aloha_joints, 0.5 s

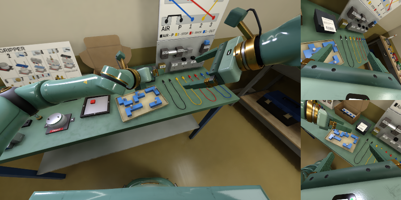R joints 76 58 -40 137 -129 94 -21, 435 -153 304, 54 51 -67, 82 -48 30, 110. L joints 81 31 -78 123 48 -78 -62, 526 -9 224, 74 -49 -45, -26 -84 48, 110. Torso joints 317. Base. Camera 151 -2 498, 65 -1 -76, -2 -100 0
[1.417, 0.542, -1.356, 2.149, 0.835, -1.359, -1.086, 1.00, 1.320, 1.005, -0.699, 2.399, -2.248, 1.646, -0.363, 1.00, 0.317, 0.000, 0.000, 0.000]

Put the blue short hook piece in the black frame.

[1.636, 0.485, -1.595, 2.108, 1.092, -1.600, -1.166, 1.00, 1.322, 1.005, -0.697, 2.400, -2.246, 1.648, -0.363, 1.00, 0.316, 0.000, 0.000, 0.000]
